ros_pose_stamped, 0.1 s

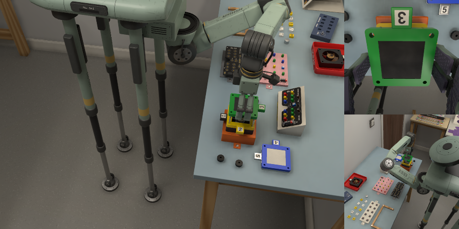R 488 -267 136, 0 0 -100, 5 -100 0, 89. Base. Camera 443 -1081 1025, -15 63 -77, 98 22 0
pose: {position: {x: 0.4881, y: -0.2667, z: 0.1361}, orientation: {x: -1.000, y: -0.027, z: -0.001, w: 0.002}}
gripper: {position: 0.0891}
base: {forward: 0.0000, left: 0.0000, turn_left: 0.000}

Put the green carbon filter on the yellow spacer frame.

pose: {position: {x: 0.4880, y: -0.2667, z: 0.1306}, orientation: {x: -1.000, y: -0.027, z: -0.001, w: 0.001}}
gripper: {position: 0.0816}
base: {forward: 0.0000, left: -0.0002, turn_left: 0.000}
